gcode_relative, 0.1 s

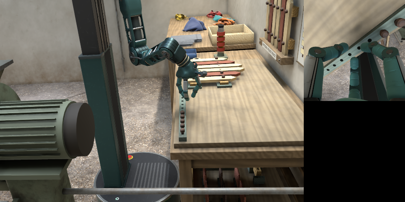R 335 -201 869, 1 1 -100, -94 -34 -1, 28, tips 0 -22 153, 20 11 153, -19 11 153. Base. Camera 347 -1400 1401, -13 90 -42, 99 11 -9

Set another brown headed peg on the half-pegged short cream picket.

G91 G1 X-8.2 Y-19.8 Z-2.3 A0.0 B-0.1 C-5.5 S28.4
